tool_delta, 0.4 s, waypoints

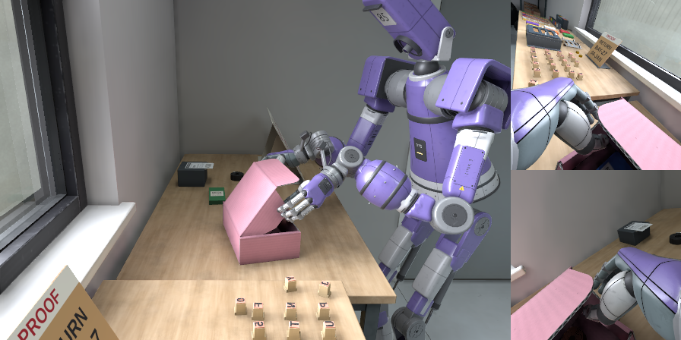R 26 413 1186, -59 62 -52, -66 0 75, 28, tips 16 26 124, 20 69 125, 4 69 125, -13 67 121. L 85 414 957, -77 62 15, 18 0 98, 27, tips 16 -27 124, 21 -69 125, 4 -68 125, -12 -68 122. Base. Camera 569, 1 31 95, 100 -2 0

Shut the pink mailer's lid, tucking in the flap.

R475516449505496495504t499497500i501501500m500501500r500504500 L476484449494496505506t499504500i500498500m500498500r500497500 B500500500
